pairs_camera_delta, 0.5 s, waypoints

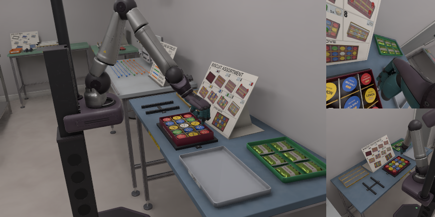R 169 60 1319, 8 94 34, 88 10 -47, 0, tips 22 45 80, 17 48 124, 6 43 75, -10 40 66, -22 38 60. Base. Camera 1460, -7 -94 -34

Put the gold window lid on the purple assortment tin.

position x=-9 y=-26 z=+77 rotation rx=-2.5 ry=-31.0 rz=-11.4 thumb thumb_x=+0 thumb_y=+0 thumb_z=+0 index index_x=+0 index_y=+0 index_z=+0 middle middle_x=+0 middle_y=+0 middle_z=+0 ring ring_x=+0 ring_y=+0 ring_z=+0 little little_x=-1 little_y=+0 little_z=+1
